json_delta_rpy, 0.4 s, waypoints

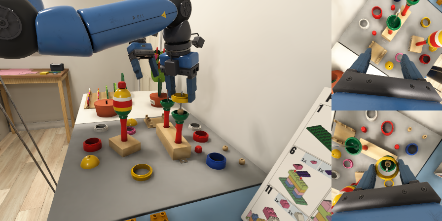R 561 -52 199, 20 15 -97, 60 -80 0, 57. L 515 185 221, 21 -42 -88, -89 -45 0, 75. Base. Camera 347 -536 339, 31 89 -34, 95 -31 4

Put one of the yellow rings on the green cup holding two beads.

{"right": {"position": {"x": 0.5, "y": 0.2, "z": -5.3}, "rotation": {"roll": 0.0, "pitch": -0.2, "yaw": 0.0}, "grip": 0.50}, "left": {"position": {"x": 0.1, "y": 0.2, "z": -0.1}, "rotation": {"roll": 0.1, "pitch": 0.1, "yaw": 0.1}}}
